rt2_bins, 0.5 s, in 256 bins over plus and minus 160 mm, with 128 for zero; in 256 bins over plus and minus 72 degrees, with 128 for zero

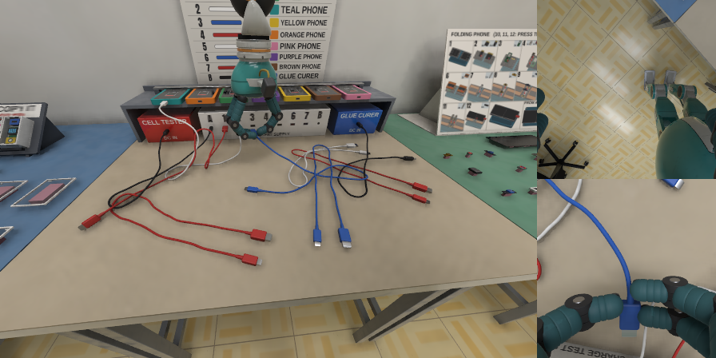R 453 -315 71, 1 2 -100, 36 93 2, 7, tips 0 -11 129, 12 11 130, -12 15 131. L 346 330 490, 0 0 -100, 0 -100 0, 126, tips 0 75 145, 12 -74 147, -12 -74 147. Base. Head -46 39. Camera 168 -62 255, 54 -56 -63, -72 -70 0

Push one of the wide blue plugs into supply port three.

0 172 93 107 129 128 107 255 128 129 127 128 127 128 128 128 128 128 128 128 128 128 128 0 128 128 128 128 128 128 128 128 128 128 128 128 128 128
